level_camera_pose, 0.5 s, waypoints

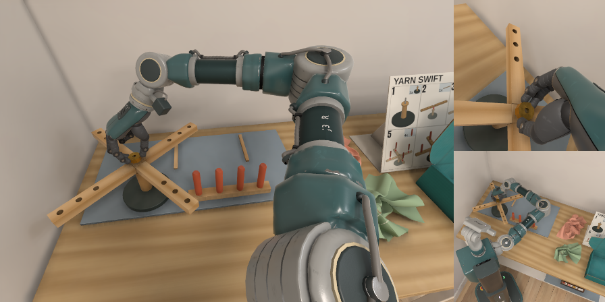R -234 394 403, 0 100 0, -92 0 -40, 22, tips 15 29 124, 24 66 125, 6 66 125, -10 43 56, -22 41 51. Base. Head -58 43. Camera 556, 0 69 73, 100 0 0
R442598351500600500408500460022t500500500i500500500m500500500r500500500l500500500 B500500500 E500500

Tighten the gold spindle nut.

R441598351500600500409500541007t501513496i499495499m500492497l501499501
